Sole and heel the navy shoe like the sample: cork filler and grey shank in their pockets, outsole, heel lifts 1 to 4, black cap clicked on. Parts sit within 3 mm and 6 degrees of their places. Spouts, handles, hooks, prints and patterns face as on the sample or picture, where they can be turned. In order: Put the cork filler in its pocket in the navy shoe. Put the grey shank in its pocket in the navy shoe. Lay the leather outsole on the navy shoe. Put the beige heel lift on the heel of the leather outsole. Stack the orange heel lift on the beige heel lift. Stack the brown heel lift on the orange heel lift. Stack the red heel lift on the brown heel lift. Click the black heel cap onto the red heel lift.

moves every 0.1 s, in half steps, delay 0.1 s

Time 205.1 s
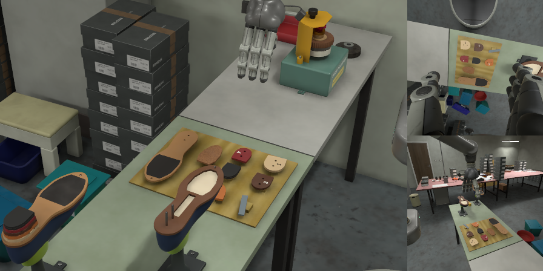C535 R541714647500600500464500407152t500408676i530590678m500590678r470590678e632614624

hold
B501500505
B503500518
B507500535
R499500496 B510500550
B512501560
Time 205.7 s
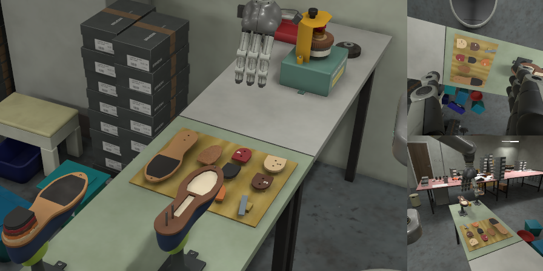C535 R536714635500600500473500404152t500408676i530590678m500590678r470590678e629614621

B512501565
B512501564
R500500500 B511501558
B510500548
B507500534
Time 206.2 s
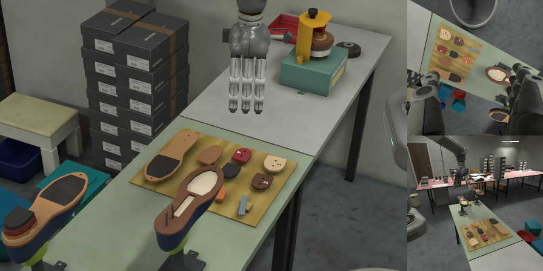C535 R527714605500600500496500400152t500408676i530590678m500590678r470590678e621614613

B504500518
R501498504
hold
hold
hold
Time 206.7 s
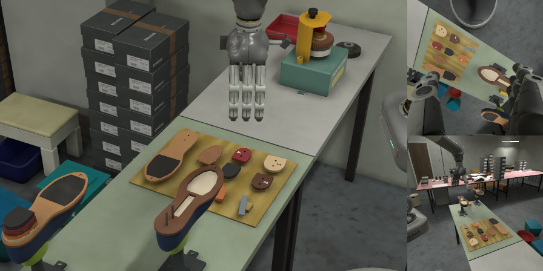C535 R527714601500600500499500400152t500408676i530590678m500590678r470590678e620614611

hold
Ri500503499r500503499
Ri500513494r500513494
Ri500520490r500520490
Ri500527483r500527483
Ri500521485r500521485
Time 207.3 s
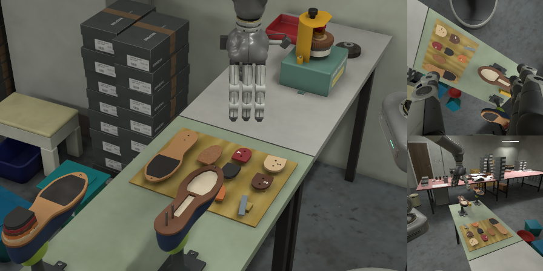C535 R527714601500600500499500400152t500408676i530606671m500590678r470606671e620614611

Ri500513490r500513490
Ri500507494r500507494
hold
Rt500501500m500499500
R499500508t500509500m500491500
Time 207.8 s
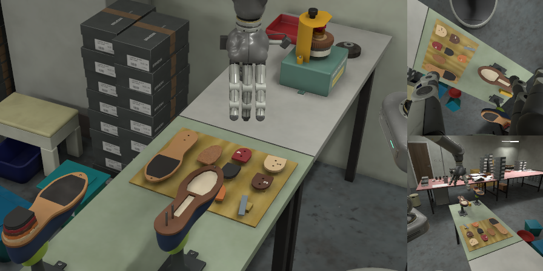C535 R527714601500600500499500400152t500408676i530625657m500590678r470625657e620614611

R494502519500502500500t500512500m500488500
R489508539500508500500t500511499m500489499
R483516558500518500500t500509499m500490499
R479522571500526500500t500507500m500489500
R478526573500530500500t500507500m500488500
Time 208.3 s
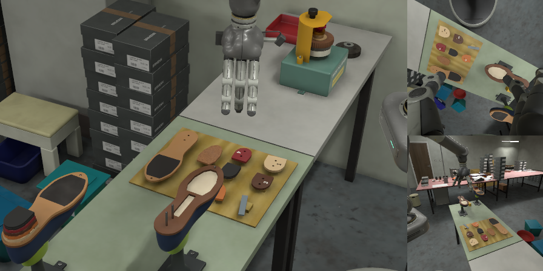C535 R523717613500600500486500401125t500423676i530625657m500571678r470625657e616615614

R479528571500534500500t500507500m500488500
R481532572500536502500t500507500m500488500
R481536570500540502500t500508499m500488500
R481540568500542500500t500508499m500488500
R480544565500544500500t500509500m500489500
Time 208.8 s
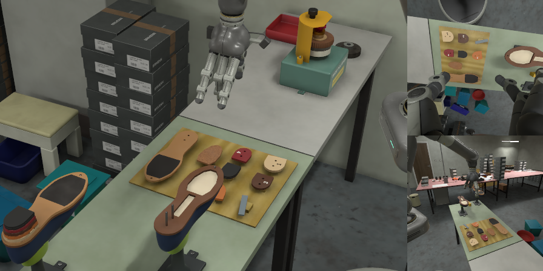C535 R517727633500600499452499412095t500434676i530625657m500553678r470625657e607619619

R480548563500546502500t500509500m500495500
R483550560500546502500t500510500m500496500
R486552556500548502500t500510500m500498500
R486558552502548502500t500510500
R487562550502548502500t500501500i500499501m500494500r500499501
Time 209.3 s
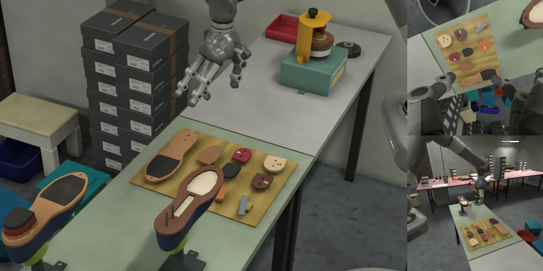C535 R512741649499600499418499443076t500447676i530625657m500546678r470625657e596626624

R487564546500550502500t500510499i500494505m500480497r500494505
R488566543500550502500t500503500i500500501m500497500r500500501
R489568539500548502500t500503500m500507501
R490570535502548502500i500503497r500503497
R490574531502546502500
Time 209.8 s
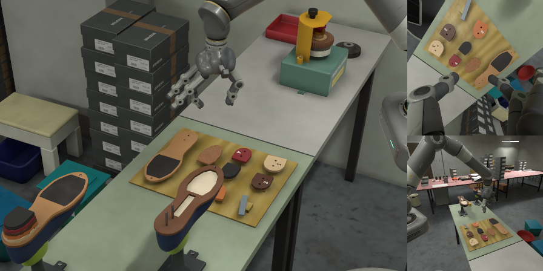C535 R509762662498600500400498492069t500452676i530624657m500544678r470624657e584635627

R493576527502544502500
R494576521500542502500
R495576517500542502500
R495578515502538502500
R495580513502534502500
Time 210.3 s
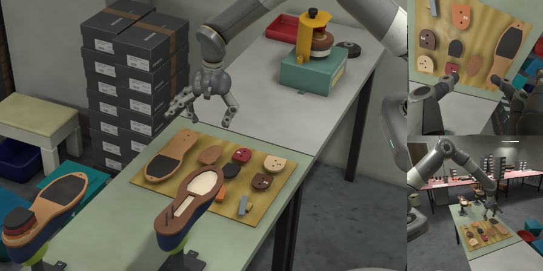C535 R507782667498600500404498529070t500452676i530625657m500545678r470625657e573647629

R497580508500532502500
R499578506500530500500
R499568504502522500500
R500552500502512502500
R500530500502506502500
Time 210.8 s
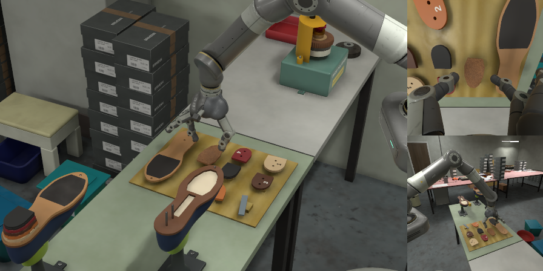C535 R507801669498600501414498551070t500452676i530625657m500545678r470625657e565660630

R500514500
hold
R500500500
hold
hold
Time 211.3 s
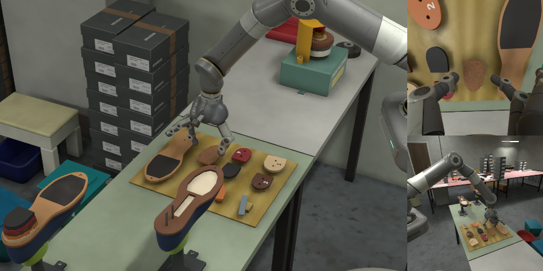C535 R507803669497600502414497552070t500452676i530625657m500545678r470625657e564661631

R500502500
R500510498
R500522498
R500534498
R500540500
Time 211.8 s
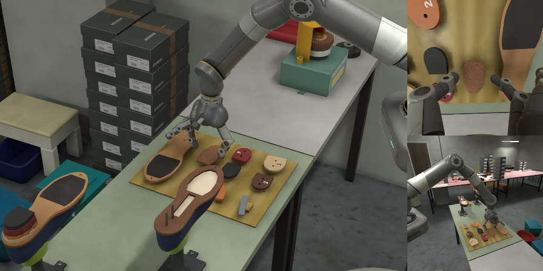C535 R507808669498600502414497552070t500452676i530625657m500545678r470625657e562664631

R500530500
R502516500
R500504500
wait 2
Rt500504500m500496500
Rt500505500m500495500
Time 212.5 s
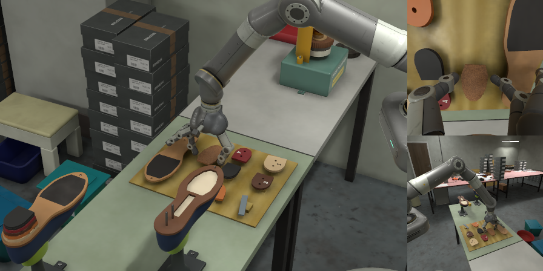C535 R507812669497600502414497552070t500452676i530625657m500545678r470625657e561667632

Rt500505500m500495500
Rt500505500m500494500
Rt500505500m500494500
Rt500505500m500494499
Rt500502500i500499501m500496499r500499501
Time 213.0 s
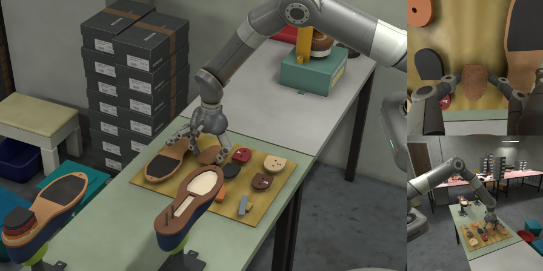C535 R507812669497600502414497552058t500458676i530625657m500539679r470625657e561667632

Rt500505499i500497503m500491498r500497503
Rt500508498i500494505m500487497r500494505
Ri500492506r500492506
Rt500508498i500492506m500487497r500492506
R500488500t500508499i500492506r500492506
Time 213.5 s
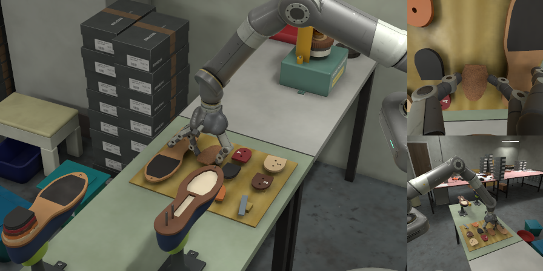C535 R507812669498600502414497552056t500459676i530615664m500538678r470615664e561667632

R500472500i500492505r500492505
R501446496498500500500i500492505r500492505
R499424492i500492505r500492505
R498404479498500502500i500493504r500493504
R499394463496500501500i500493504r500493504e539428464
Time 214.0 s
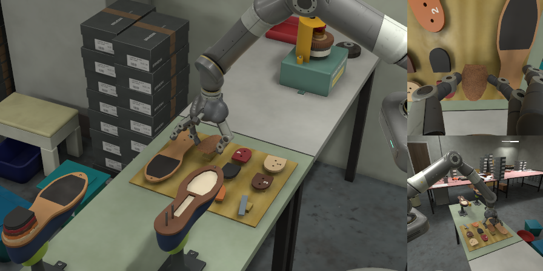C535 R506796666497600501414497551056t500458676i530604671m500538678r470604671e567655629

R498396447496498501500i500493504r500493504
R495404430496498501500
R493416417493498503500i500494503r500494503
R492424409493498503500
R493432403494498501500
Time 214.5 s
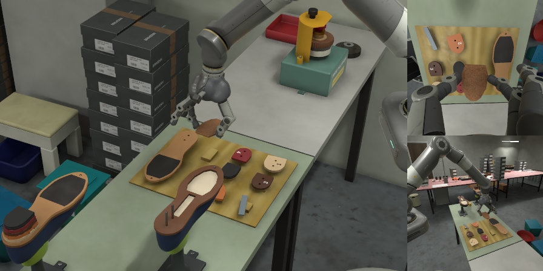C535 R505770646493600496414496550056t500458676i530596676m500538678r470596676e579638617

R492440399494498501500
R491448395491498502500
R494456391491498502500
R492462389493498503500
R490468386493498503500
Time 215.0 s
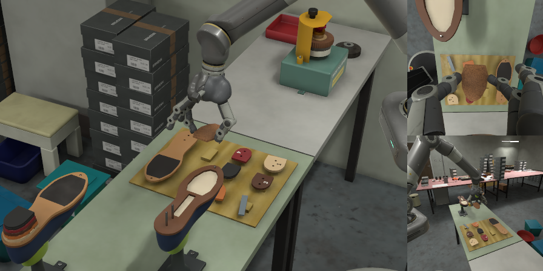C535 R503756617491599490413497549056t500458676i530595676m500538678r470595676e588630607

R491476384493498503500
R491482384493498503500
R491490384
R492502391496500501500
R494518411495500503500
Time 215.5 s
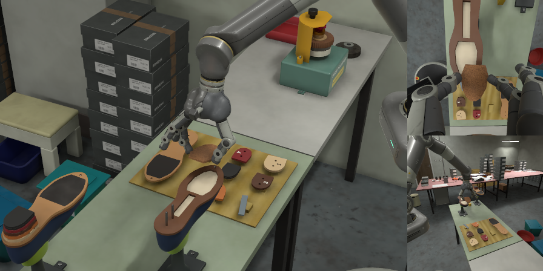C535 R500753582488598485412497548056t500458676i530595676m500538678r470595676e591630596

R495526440
R497522471
R500514490
R500506498498498500500
hold
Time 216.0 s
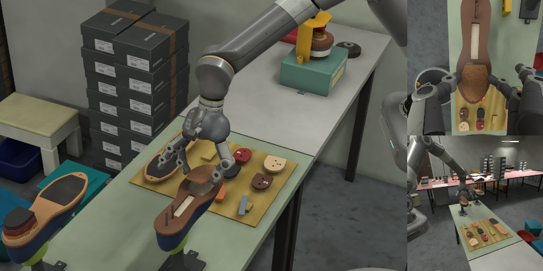C535 R500757576488598484412497548056t500458676i530595676m500538678r470595676e588632593

hold
R500500500
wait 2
R502506500
R502510500502500498500
R502514502
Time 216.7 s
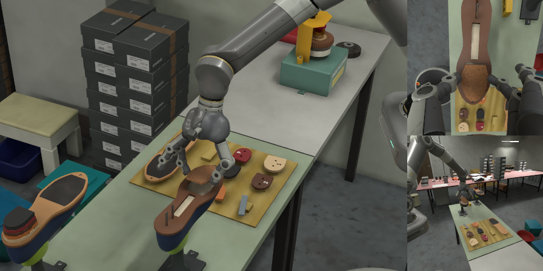C535 R500758576488598484412497547056t500458676i530595676m500538678r470595676e588633593

R500514502500498498500
R502512502
R502508502
R502506502
R502506502
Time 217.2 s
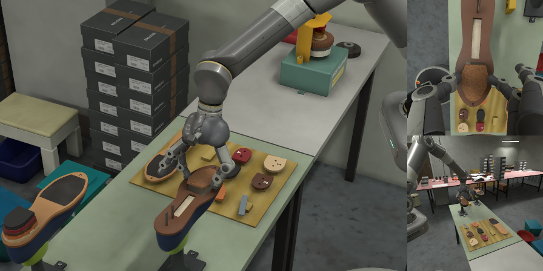C535 R500761577490598484412498547056t500458676i530595676m500538678r470595676e586634593

hold
hold
Rt500506499m500491499
R500500500t500502500m500497500
Rt500499500m500501500
R502498502t500498500m500502500
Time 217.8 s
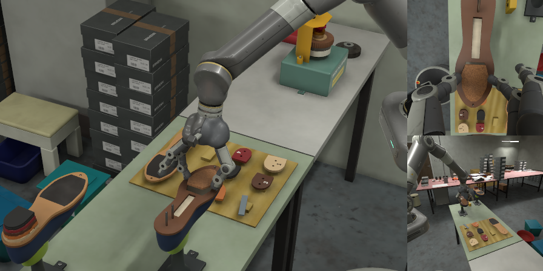C535 R500762577490598484412498547057t500458676i530595676m500539678r470595676e586634593

R502490502t500496500m500503500
R503478507t500496500m500503500
R518470524502498500500t500497500i500504498m500503500r500504498
R536468547t500499500i500515492r500515492
R554478569504494499500i500517491r500517491
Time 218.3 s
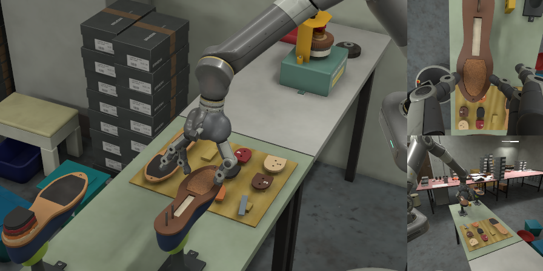C535 R504756582489598485411498546065t500454676i530600673m500543678r470600673e591629596

R564494585507490497500i500516490r500516490
R565518587507488497500i500514490r500514490
R566536585509488498500i500512491r500512491
R560554580511488498500i500509493r500509493
R554568571511486498500
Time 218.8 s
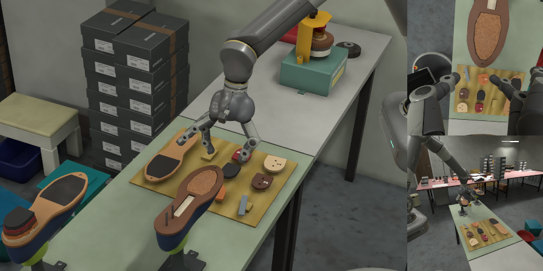C535 R522762606492599491407495536066t500454676i530623659m500543678r470623659e598624604

R546584559511486498500e466522508
R538594550511486498500e452532505
R530602536509488498500e441544510
R522606526508488499500
R515602519508490501500
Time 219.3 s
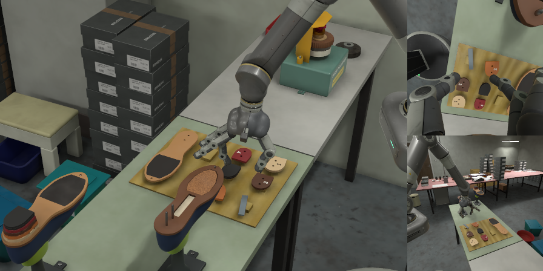C535 R531786617494600497403495524066t500454676i530624657m500543678r470624657e584634608

R508590510506494501500
R505568505504496501500
R502546502
R500524500
R500508500
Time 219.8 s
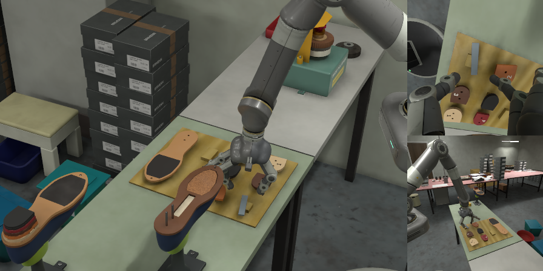C535 R533805620494600501402494519066t500454676i530624657m500543678r470624657e573645610

hold
R500500500
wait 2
R500504500t500508500m500491500
R500506500t500512500m500488500
R500508500t500508500m500493500
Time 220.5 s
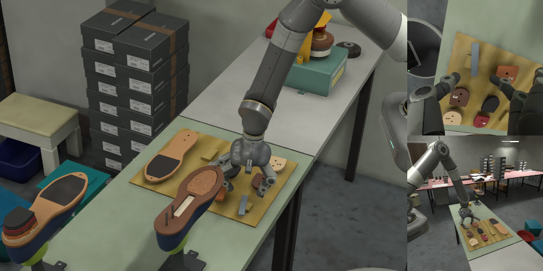C535 R533807620494600501402494519054t500460676i530624657m500537678r470624657e572646610

R500508500i500499501m500495499r500499501
R500510500t500503500i500501499m500497500r500501499
R500510500i500499500m500496499r500499500
R500510500t500505499i500497503m500492498r500497503
R500510500t500501500i500501499m500498500r500501499
